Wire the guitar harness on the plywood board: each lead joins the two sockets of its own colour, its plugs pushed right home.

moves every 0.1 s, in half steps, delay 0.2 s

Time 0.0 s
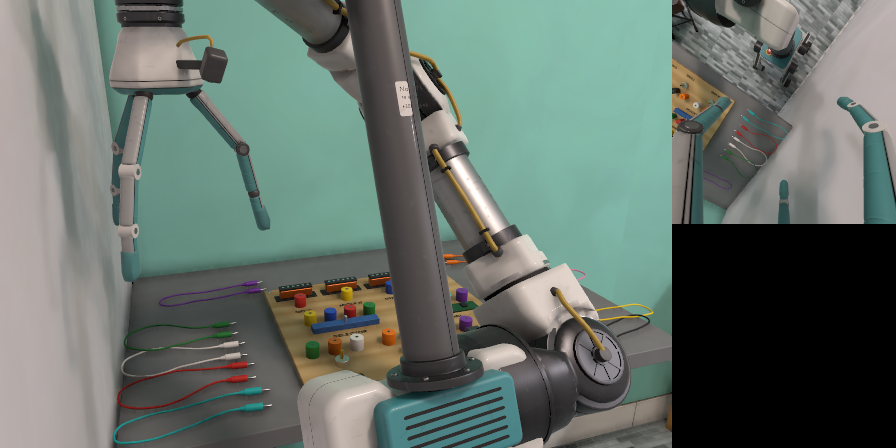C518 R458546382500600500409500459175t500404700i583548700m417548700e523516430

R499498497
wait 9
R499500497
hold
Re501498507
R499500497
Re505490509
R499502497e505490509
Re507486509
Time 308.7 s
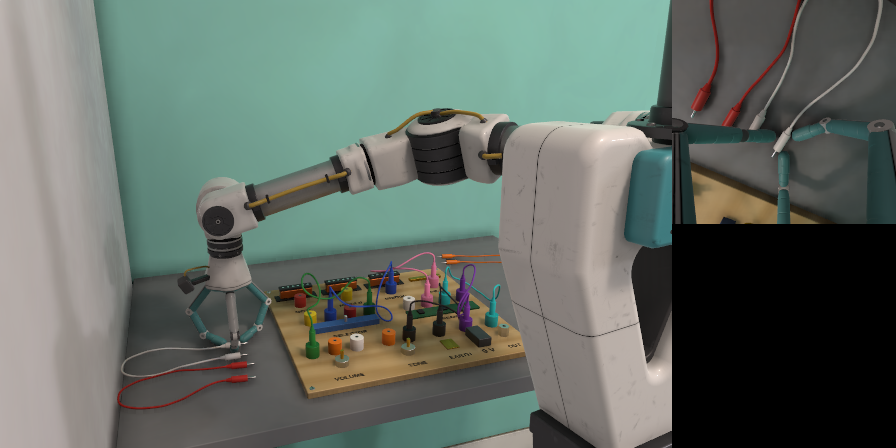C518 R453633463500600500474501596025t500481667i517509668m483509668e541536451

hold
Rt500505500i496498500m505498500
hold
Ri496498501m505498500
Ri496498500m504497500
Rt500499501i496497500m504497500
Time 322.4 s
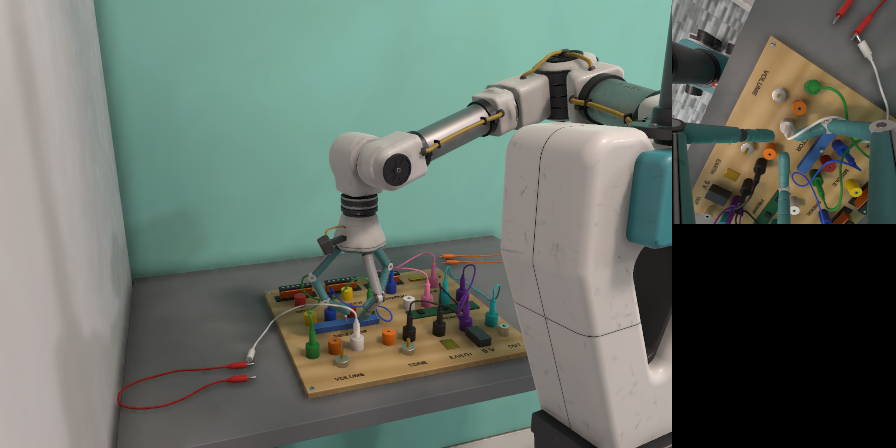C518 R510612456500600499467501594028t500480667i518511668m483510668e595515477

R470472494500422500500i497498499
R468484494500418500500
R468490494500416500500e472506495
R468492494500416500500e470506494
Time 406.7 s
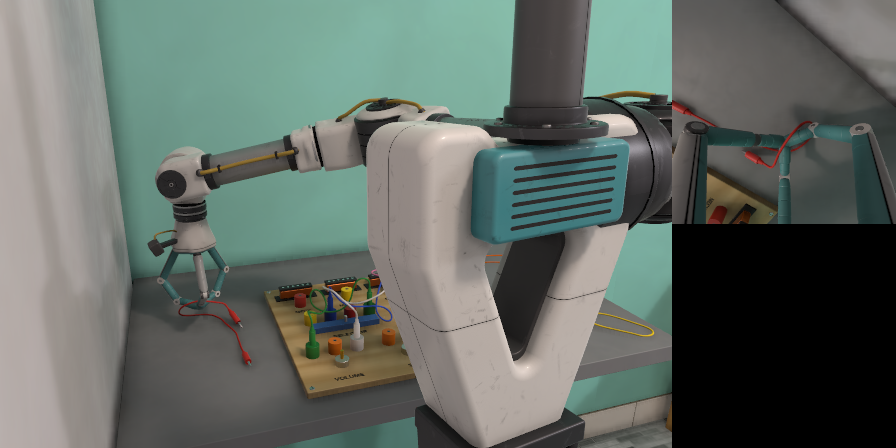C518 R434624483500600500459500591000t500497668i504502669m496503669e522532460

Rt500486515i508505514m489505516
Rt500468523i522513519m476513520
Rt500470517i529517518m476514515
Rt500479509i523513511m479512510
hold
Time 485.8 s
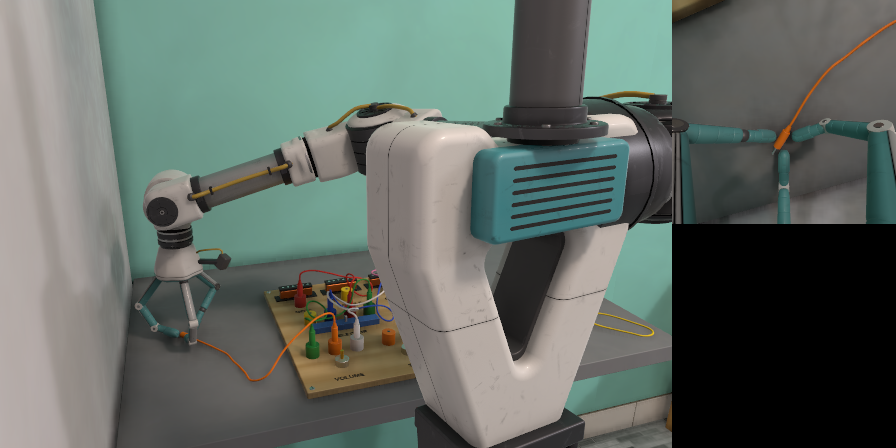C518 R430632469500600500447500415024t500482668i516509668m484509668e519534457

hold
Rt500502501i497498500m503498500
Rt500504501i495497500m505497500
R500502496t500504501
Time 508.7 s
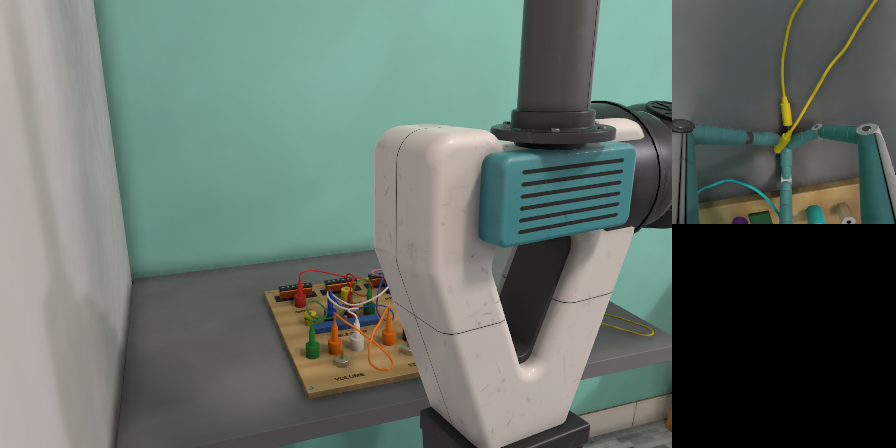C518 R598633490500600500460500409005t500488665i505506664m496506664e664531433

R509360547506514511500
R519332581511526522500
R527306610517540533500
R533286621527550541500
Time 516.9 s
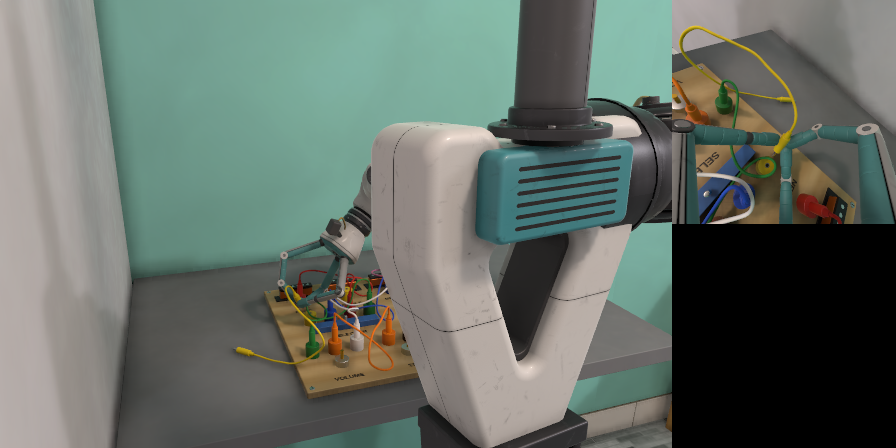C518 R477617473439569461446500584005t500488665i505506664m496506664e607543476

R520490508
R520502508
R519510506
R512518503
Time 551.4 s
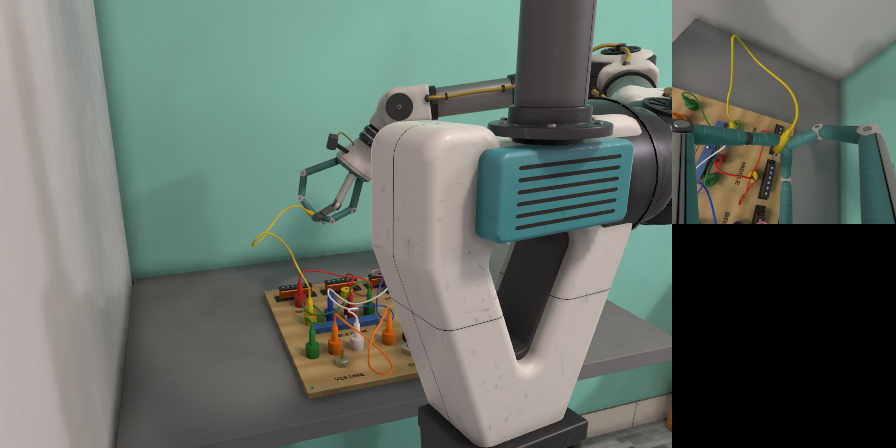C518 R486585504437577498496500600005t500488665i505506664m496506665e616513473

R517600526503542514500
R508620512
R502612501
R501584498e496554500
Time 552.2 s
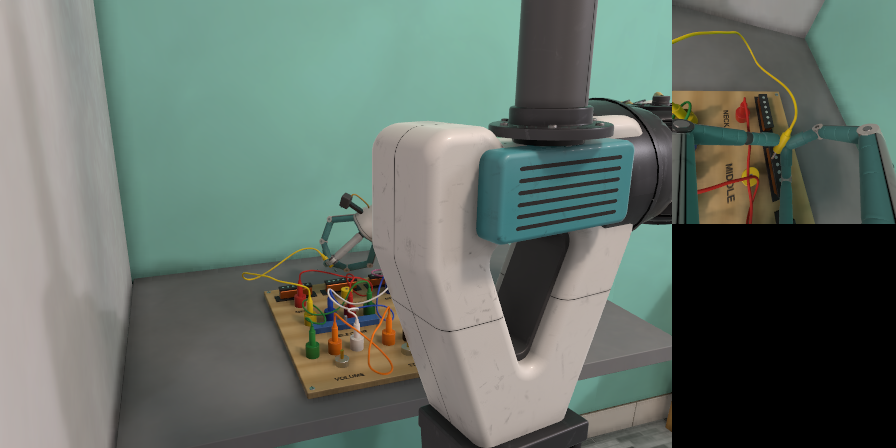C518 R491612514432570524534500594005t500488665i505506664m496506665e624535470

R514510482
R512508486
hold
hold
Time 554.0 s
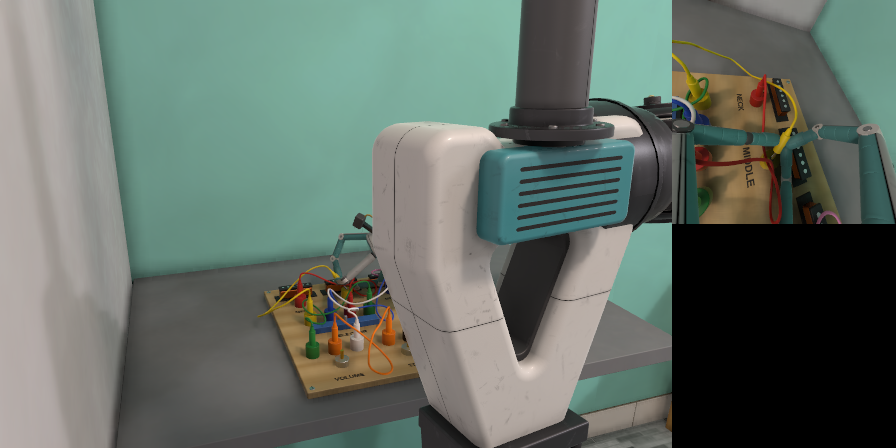C518 R497620509431568525534500594005t500488665i505506664m496506665e630542466

R509498495
R511496494498500495500
R511496494499500493500
R514496493497500490500t500515492i487490491
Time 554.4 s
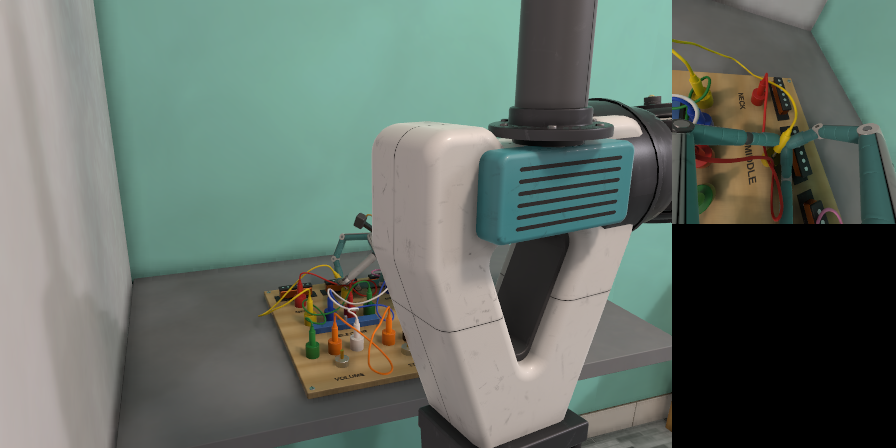C518 R497620509431568525534500594005t500488665i505506665m496506665e630541466

R514496493497500490500
R514496493497500490500e499474504
R514498493497500492500e499474504
R514500493497500492500i485489490m512488489
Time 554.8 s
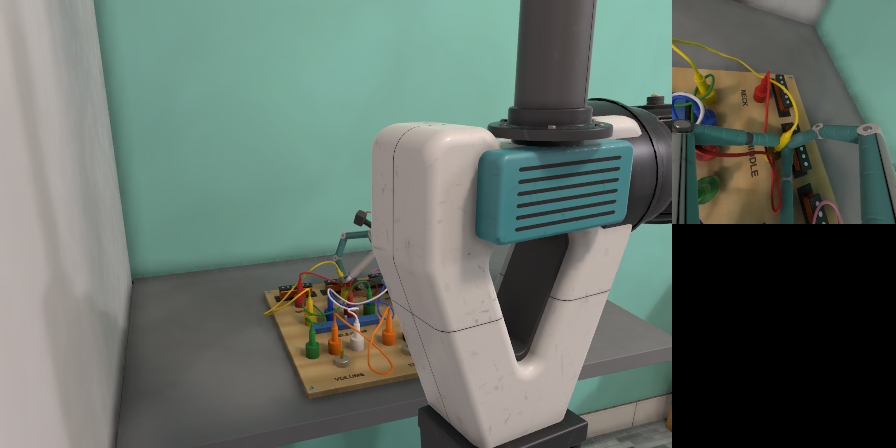C518 R499619508435572524534500594005t500489665i506506666m497506666e630538467

R514502493497500492500
R511502494497500492500i485488489m512487488
R509504493t500514493
R505504493498500495500m512487488
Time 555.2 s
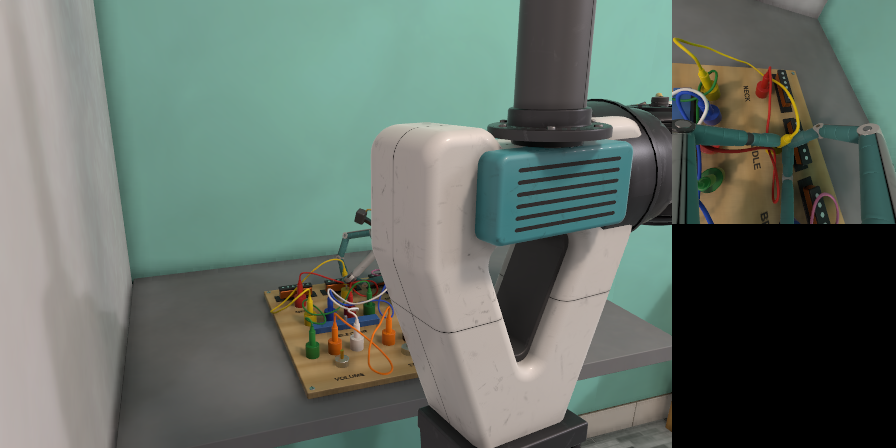C518 R501619508437575523534500594005t500490664i506507666m498507667e629535467

R505506493
R502508494
R502510494
R500512494
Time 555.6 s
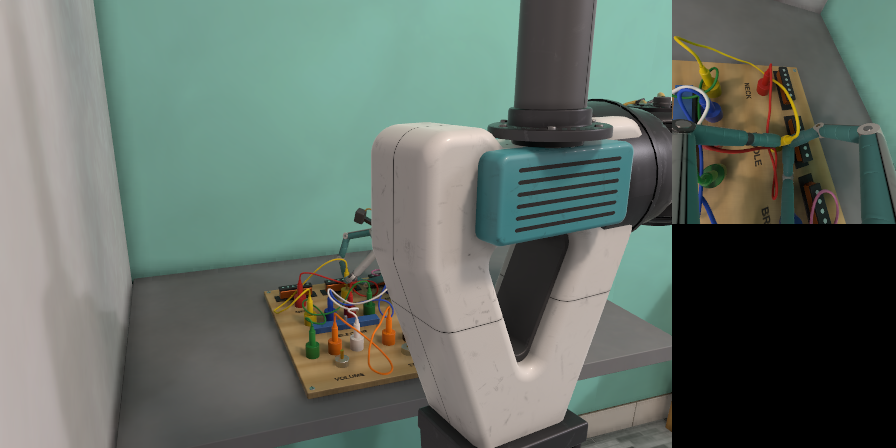C518 R502620507439576522534500594005t500490664i507507666m499507667e629533468

R500512496
hold
hold
hold
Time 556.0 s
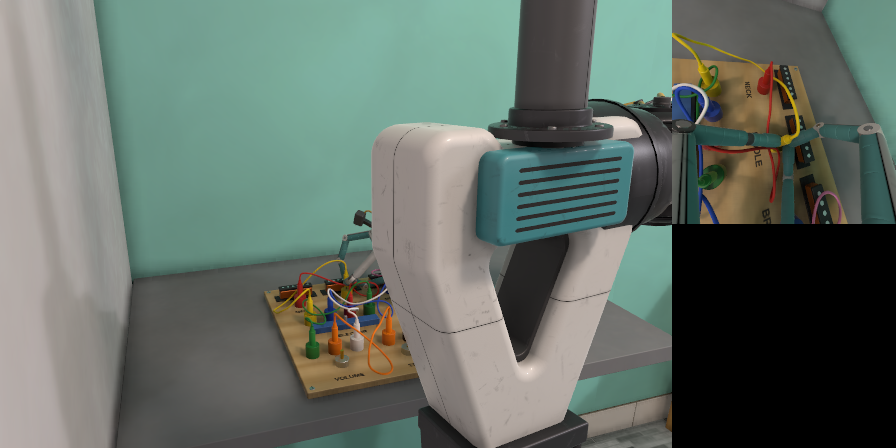C518 R502621507440577522534500594005t500490664i507507666m499507667e628534468

R499498497
hold
hold
hold
R499498497
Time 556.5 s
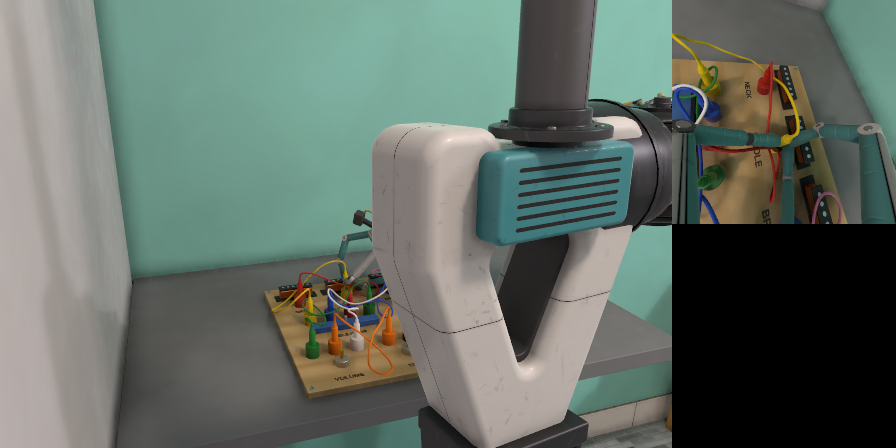C518 R501621507440577521534500594005t500490664i507507667m499507667e628533468

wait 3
R500502496499500497500m512488488
R500504494499500493500t500509496i489491492m506492492
R500504494498500488500t500501501i499497498m496498498
R500502494495500485500t500496504i505500501m490501501
R500500496493500475500t500495503m489501501
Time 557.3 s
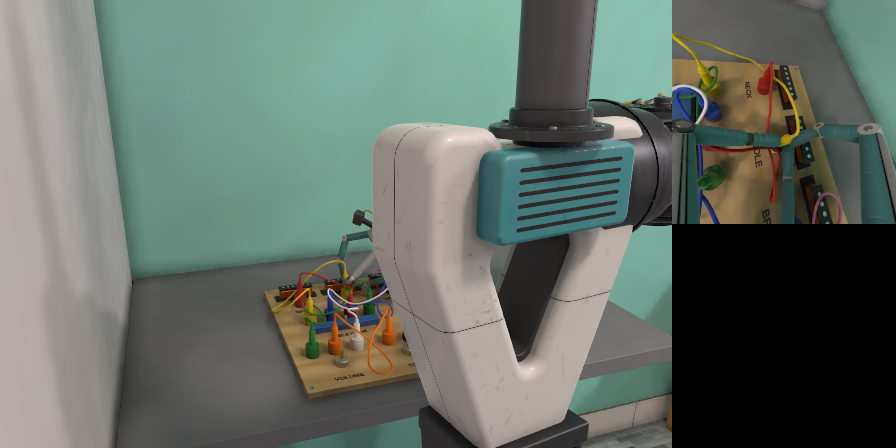C518 R502621507441578521534500594005t500490664i507507667m499507667e627533469

R497494497488500465500t500496503i505500502m490500502
R495488496487500456500i503500501m496500501
R496484494485500453500i501500500m499499500
R500484494485500453500t500501499
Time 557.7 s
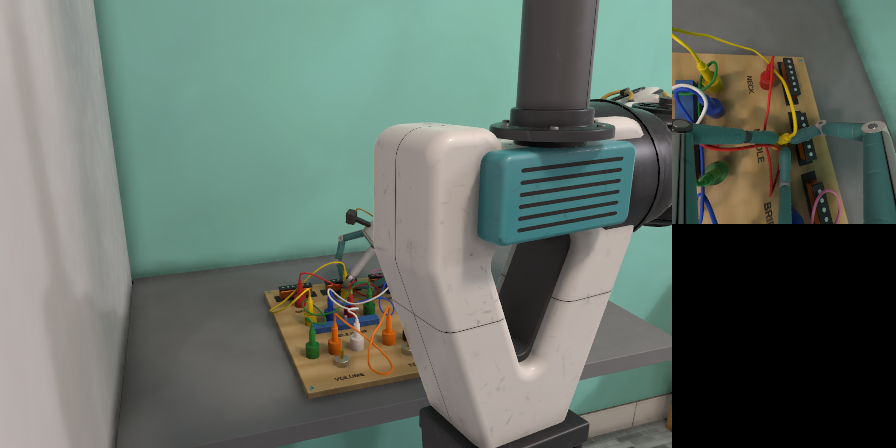C518 R502622507451585518534500594016t500485668i512507667m488508668e621528472

R500482494484500455500e396444523
R500480494486500455500m501500500
R498480495485500457500
R500482496487500462500
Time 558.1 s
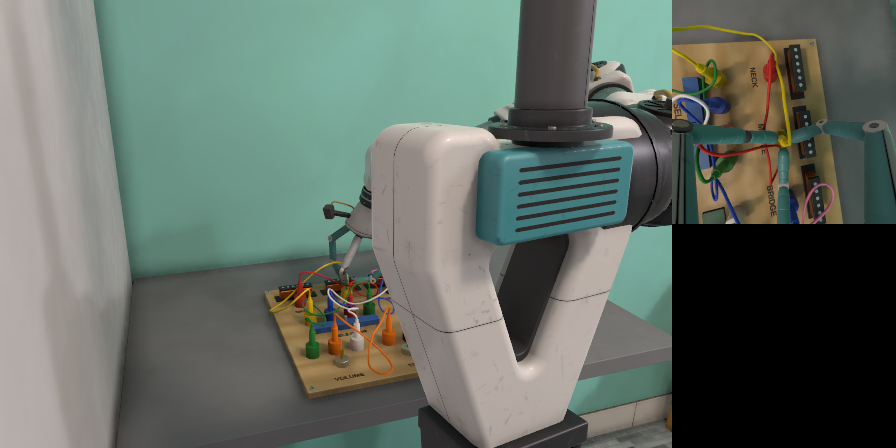C518 R504621506475596509534500594017t500485668i513507668m487507668e605518477

R497486497490500470500
R500490496
hold
hold
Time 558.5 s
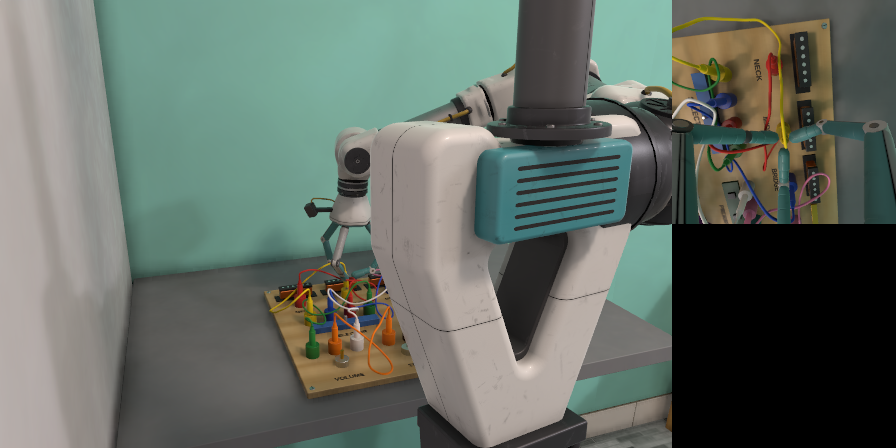C518 R505619505494600502534500594016t500485667i513507668m488507668e590512479

hold
hold
R498494499t500503500i497499500m503499500
R498490499t500505500i495498500m505497500
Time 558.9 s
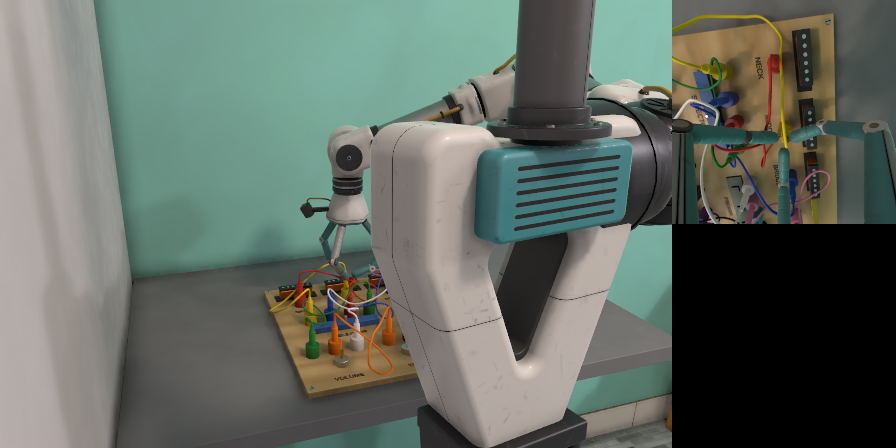C518 R506618505500600500534500594016t500485667i513507668m488507668e588512479

Rt500505500
R498496499t500505500i495498500m504497500
Rt500505500i496497500m504497500
R499502497t500499500i500499500m505497500
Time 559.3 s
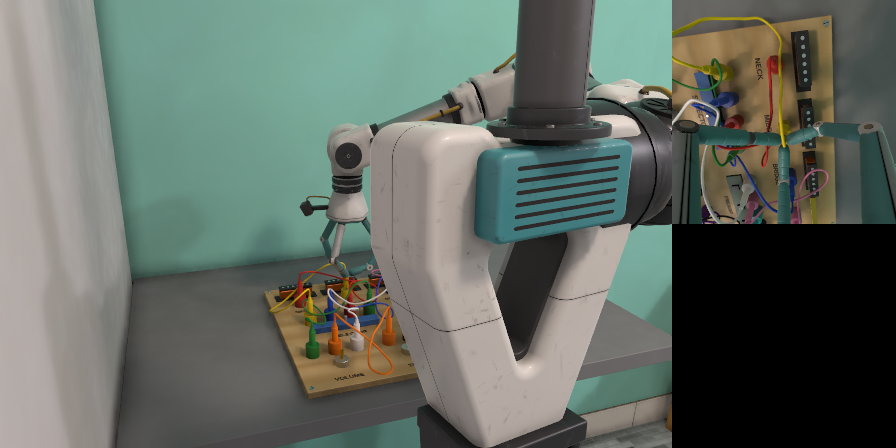C518 R505617505500600500534500594006t500490667i509505668m492504668e588512479

Rt500505497i495496497m505497497
Rt500515490i483489488m516491488
Rt500524482i473484478m525486478
Rt500525480i469482474m528484475
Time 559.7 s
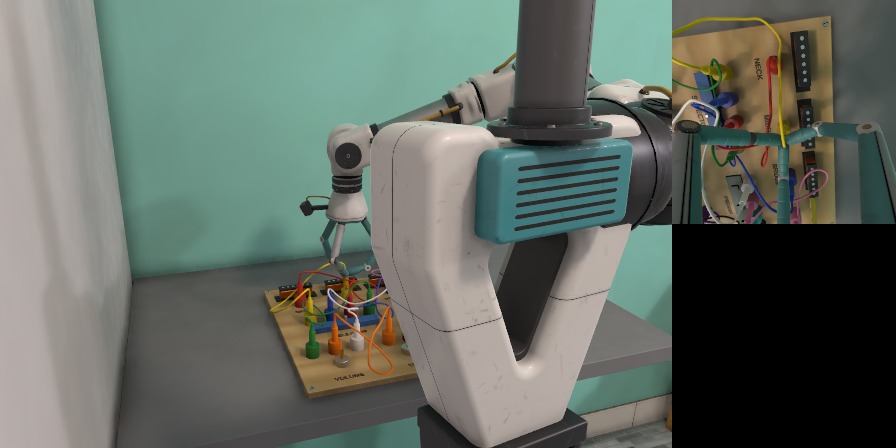C518 R505617505500600501534500594002t500492667i508505668m495502667e588512479

Rt500524482
R500500496i469482475
R500502494
R501506492
R502510490
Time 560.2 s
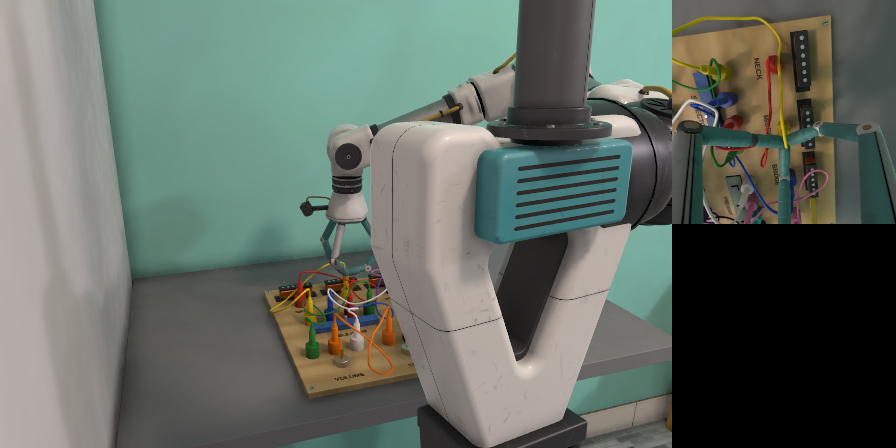C518 R505617505500600501534499594002t500494665i509506667m495503667e588512479

R504516489
R504520491499500497500
R504524491
R503526493
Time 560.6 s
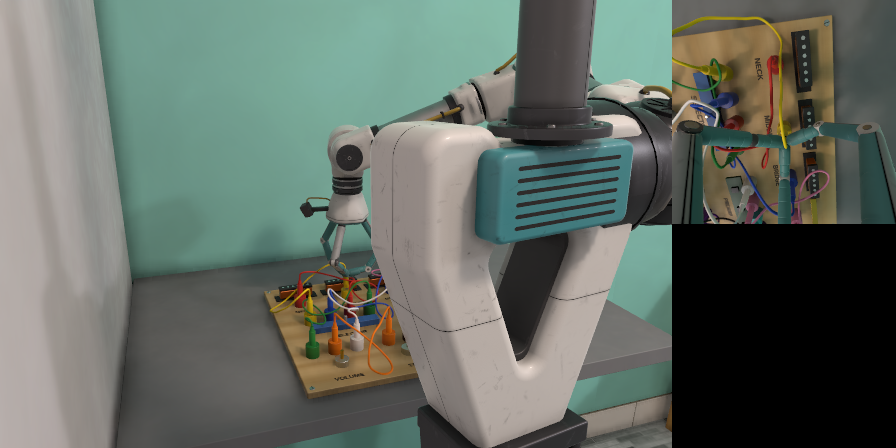C518 R505618505499600501534499594002t500495665i509506667m495504666e588512479

R503528493
hold
Rt500522485i471481478m527483479
R500520496
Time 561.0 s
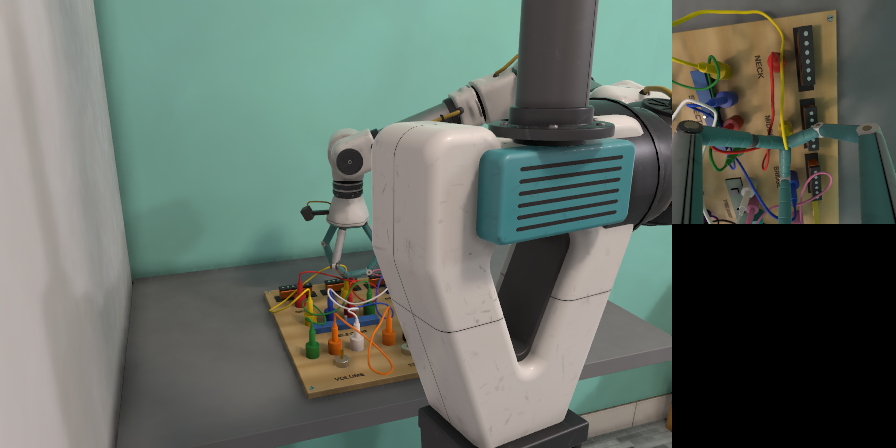C518 R506619504500600501534499594000t500496664i507506665m496504665e588513479

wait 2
R500512496t500518487i475483481m523485482
R500504494t500502496i491493493m507494493
R500500494t500482502i511504500m486506501
R499492493t500477504i518509503m479511503
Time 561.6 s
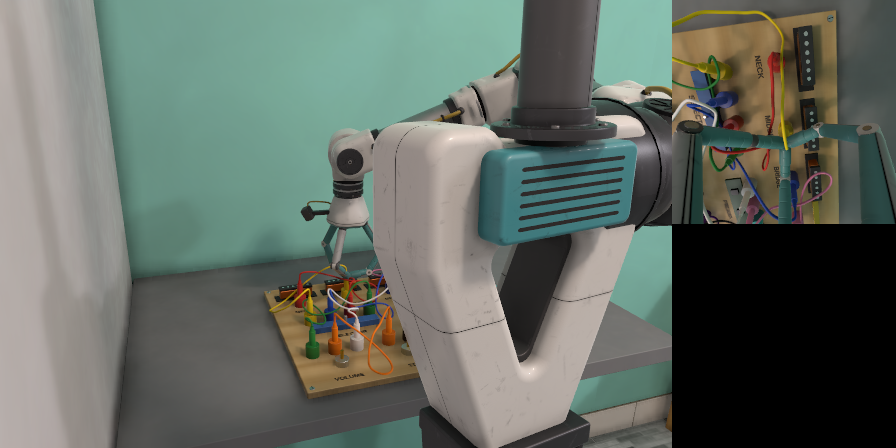C518 R506619504500600501534499594000t500496664i507506665m496504665e588513479

R499476493500500500500t500476505i521511504m476513504
R498456495t500490502i518509504m488507502
R499424493500498500500i504502501m497502501e512462492
R501398481500494500500t500501500i499499500e516444487
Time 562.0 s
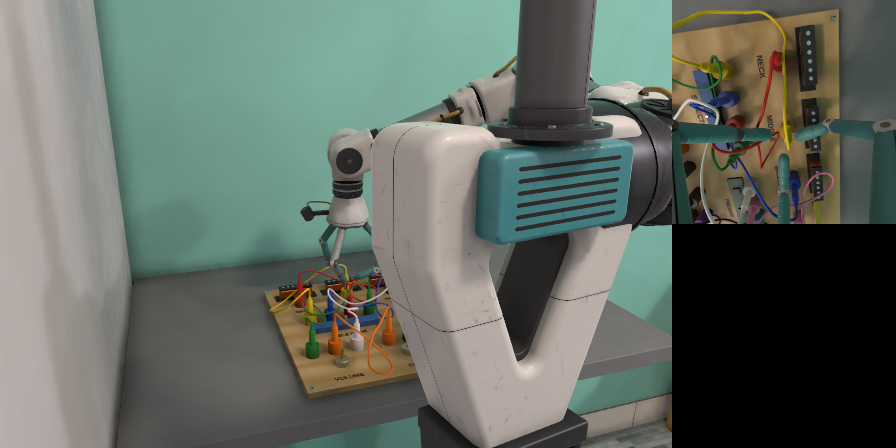C518 R506619504500600500534500594040t500473667i523513667m477513667e588513479

R503392456500484500500i497498500
R506404427500472500500i498499500
R508424406501464498500
R507438397501460498500
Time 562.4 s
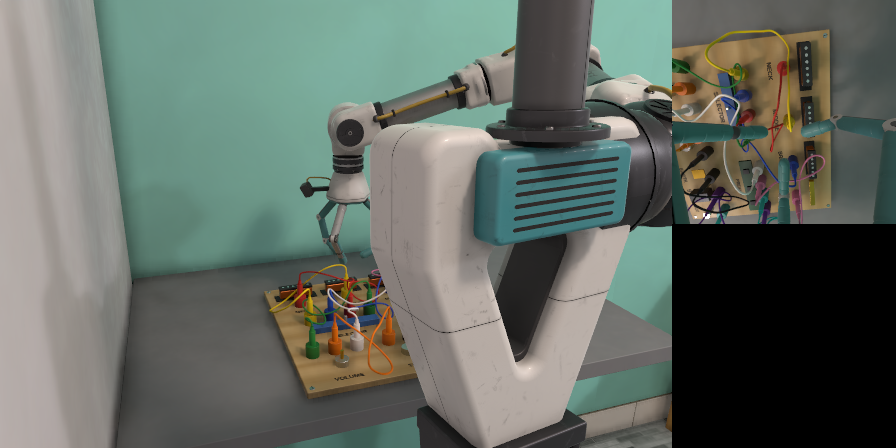C518 R506607503500600500532500595048t500470667i527516668m474515668e591505477

R507446391499458497500e522470487
R508450389498458499500e520470487
R510452390498458499500e519468486
R510454390498456499500
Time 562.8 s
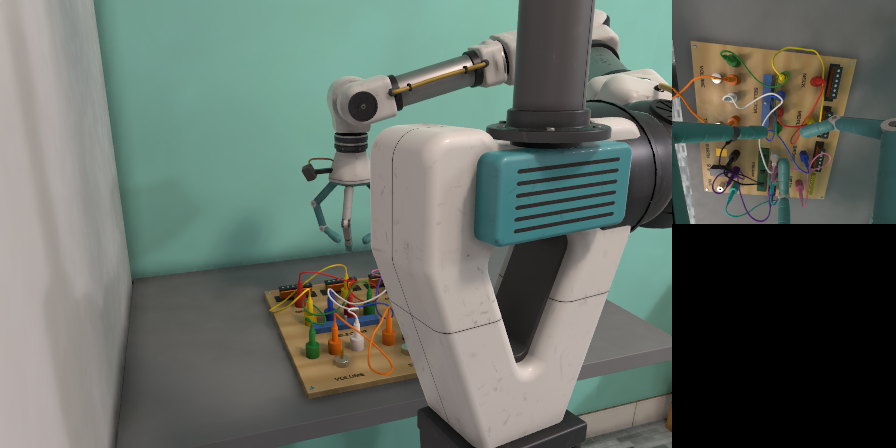C518 R507593485500600501509499600047t500471667i526515668m474515668e596498475

R508454389498456499500
R507454393498458499500
R506458399498460499500
R506464410498466499500
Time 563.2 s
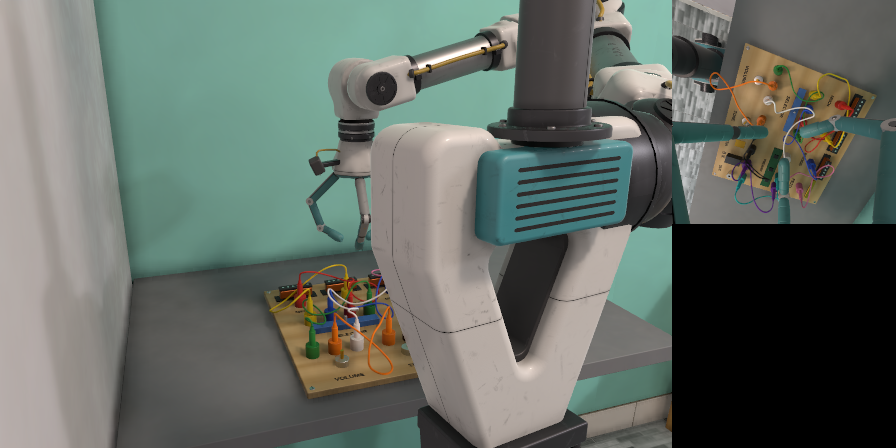C518 R509586469500600501487499599047t500471667i526515668m474515668e598493472

R506472431498474499500e499482491
R504482452498482499500e503484493
R502490473e502490494
R499494487500496500500e503498499
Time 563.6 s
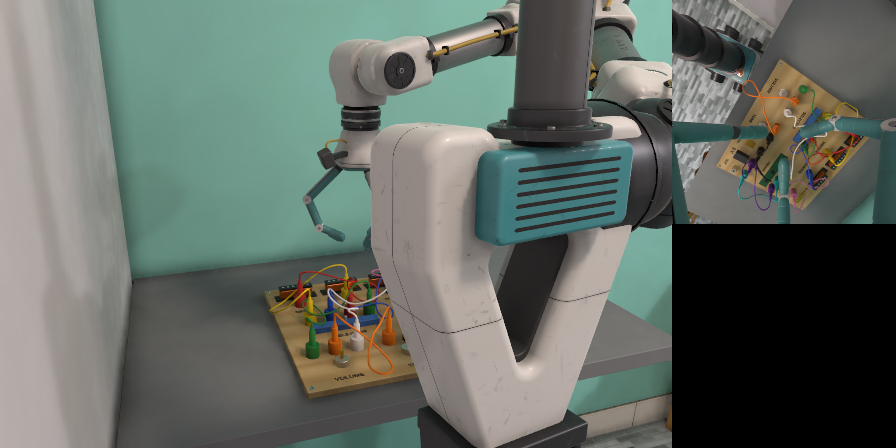C518 R510579452500600501463499593047t500471667i526515668m474515668e597489471

hold
R499498497
hold
hold
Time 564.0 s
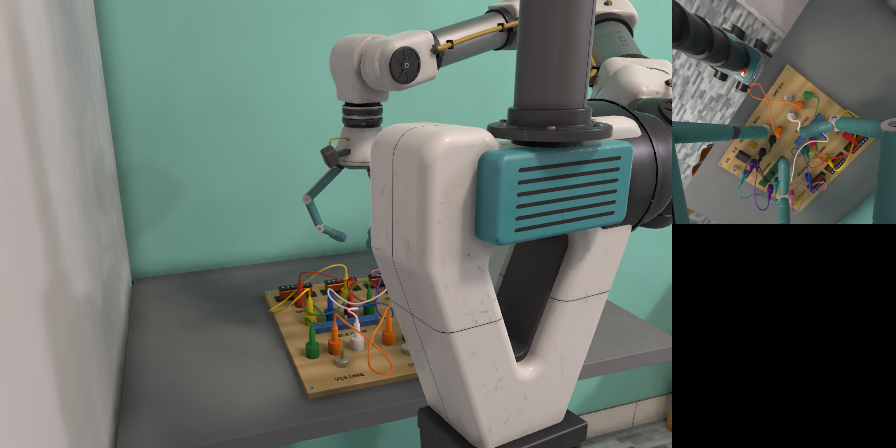C518 R510578448500600500459500591047t500471667i526515668m474515668e597487470

Rt500495512i505503512m496502512
Rt500489527i510505527m491505527
Rt500490527i507504526m493504526
Rt500485517i513507517m487507517
Rt500483507i514508507m486508507
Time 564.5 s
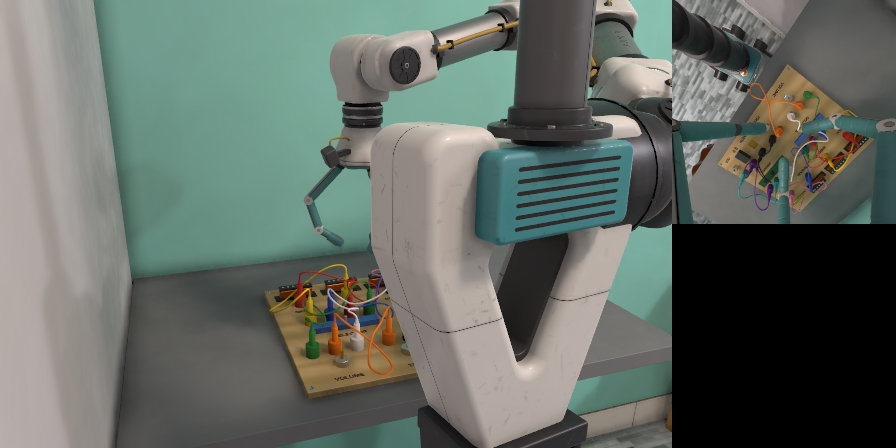C518 R510578449500600500459500591060t500464682i532519682m468518682e597487470

Rt500481502i517510503m483510503
Rt500482501i515509501m484509501
Rt500483500i515509500m485509500
Rt500483500i515509500m485509500
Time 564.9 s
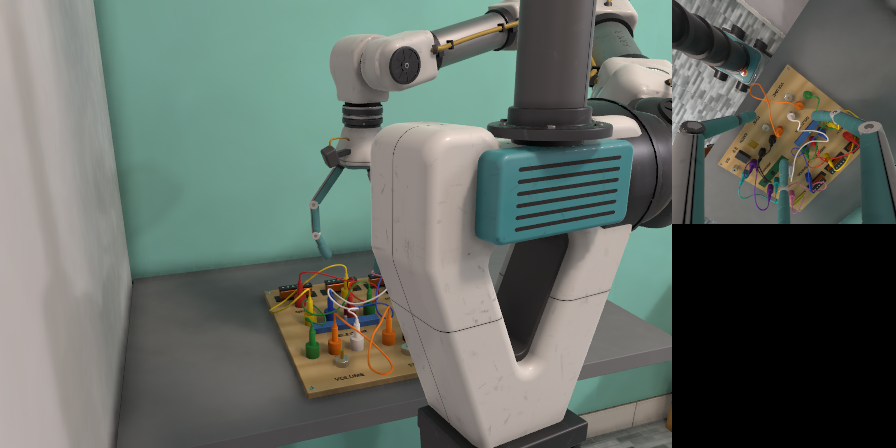C518 R510578449500600500459500591101t500443700i549528700m451528700e597487470

Rt500484499i515509499m485509499
Rt500484500i515509500m485509500
Rt500484500i515508500m485508500
Rm491505500
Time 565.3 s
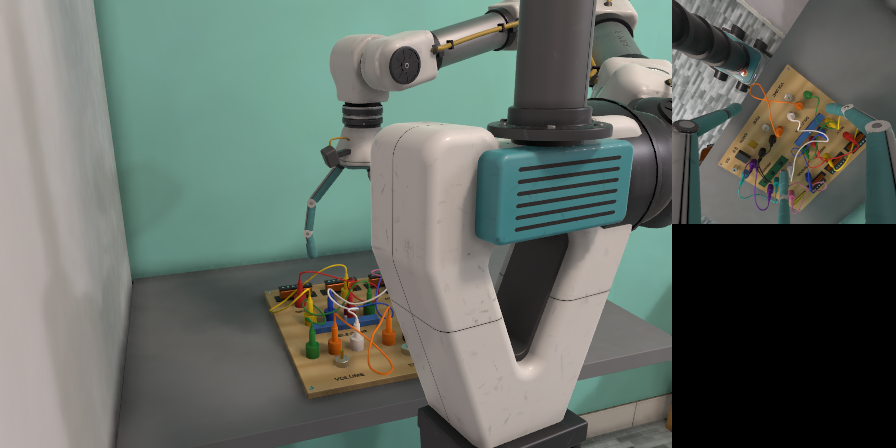C518 R510578449500600500459500591141t500423700i567538700m434538700e597487470

Ri504502500
Rt500499500
hold
hold
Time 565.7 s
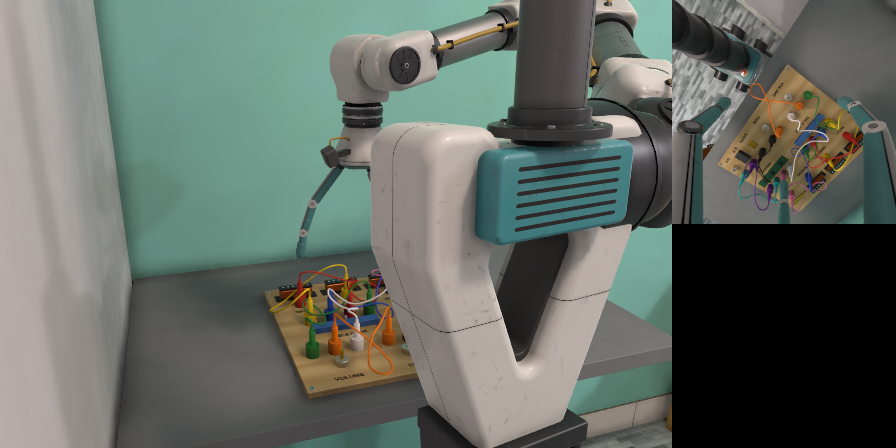C518 R510578449500600500459500591175t500404700i584548700m417548700e597487470

hold
hold
hold
hold
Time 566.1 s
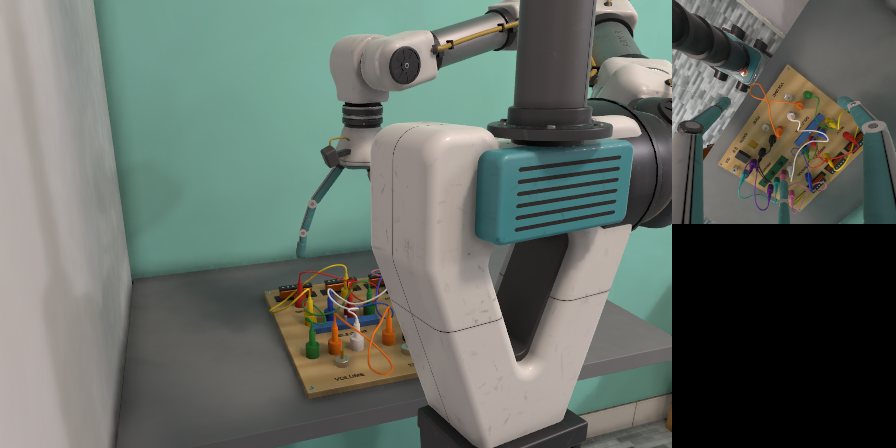C518 R510578449500600500459500591175t500404700i584548700m417548700e597487470

hold
hold
hold
hold
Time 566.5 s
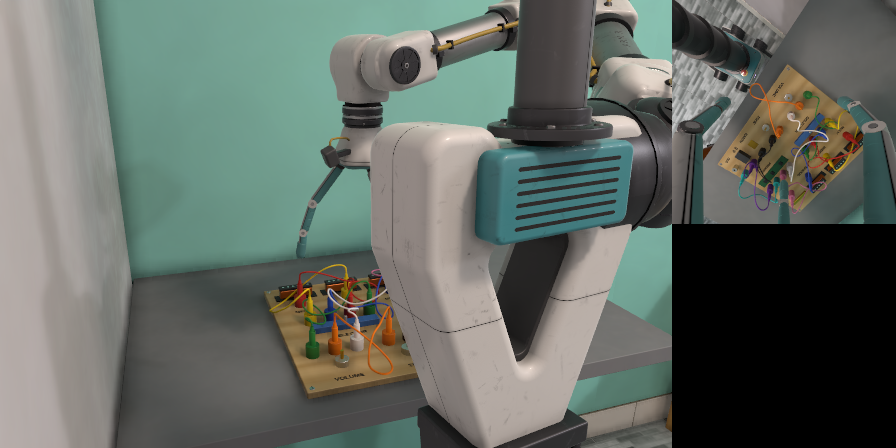C518 R510578449500600500459500591175t500404700i584548700m417548700e597487470

done
